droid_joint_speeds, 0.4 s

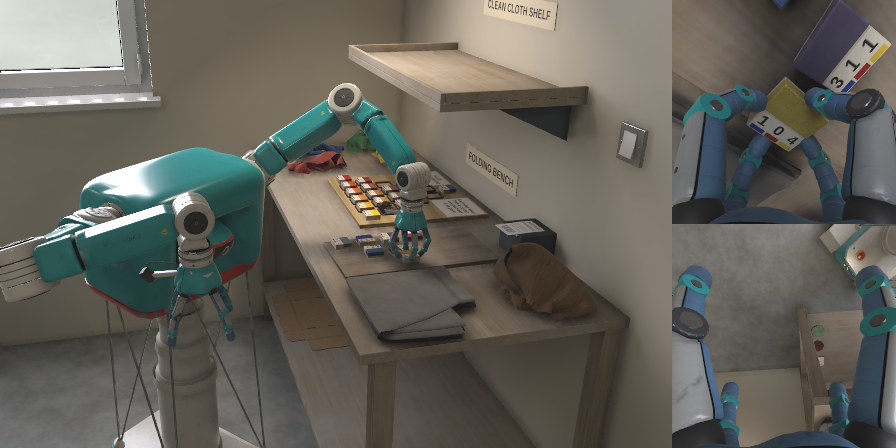R joints 87 81 -55 112 108 -102 -35, 419 -317 956, 0 1 -100, 0 100 1, 126, tips 0 -73 123, 72 0 123, 0 72 123, -72 0 123. L joints -45 145 32 96 -49 58 155, 456 401 842, 0 0 -100, -71 70 -1, 41, tips 0 30 122, 26 0 123, 0 -24 122, -28 0 123. Torso joints 296. Base. Camera 1274 -1111 1623, -53 76 -38, 82 58 1

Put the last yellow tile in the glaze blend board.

[0.00, 0.00, 0.00, 0.00, 0.00, 0.00, 0.00, 0.00, 0.000, 0.000, 0.000, 0.000, 0.000, 0.000, 0.000, 0.000, 0.000, 0.000, 0.000, 0.000, 0.26, -0.37, -0.01, 0.15, -0.23, 0.28, -0.36, 0.79, 0.000, 0.000, 0.000, 0.000, 0.000, 0.000, 0.000, -0.003, 0.002, 0.000, 0.000, 0.000, 0.001, 0.000, 0.000, 0.000]
